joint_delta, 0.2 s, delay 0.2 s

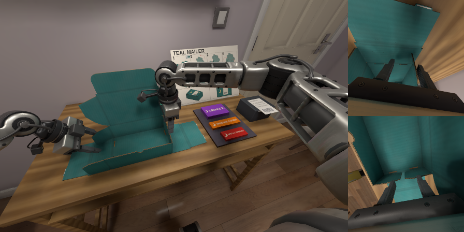R joints 90 31 -92 95 -91 86 -26, 460 -106 82, 1 1 -100, 100 1 1, 56. L joints 61 55 -68 100 -91 61 -55, 486 175 43, 21 -50 -84, 97 2 23, 60. Torso joints 353. Base. Head -17 41. Camera 119 -25 434, 72 -22 -66, -29 -96 0

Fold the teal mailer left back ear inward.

R492499493500496495500502 L502510476587466493594499 B500500500 E501500
